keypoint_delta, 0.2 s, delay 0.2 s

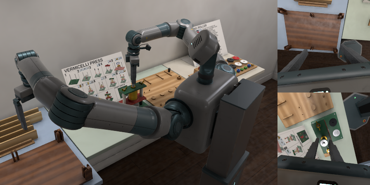R -9 862 1426, 0 100 0, 14 0 -99, 38. L -383 739 905, 0 100 0, 64 0 77, 128. Base. Camera 1080, 1 56 83, 100 -3 0

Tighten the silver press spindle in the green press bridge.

R499500500505499477496499523 L500500500500500500500500500 B500500500
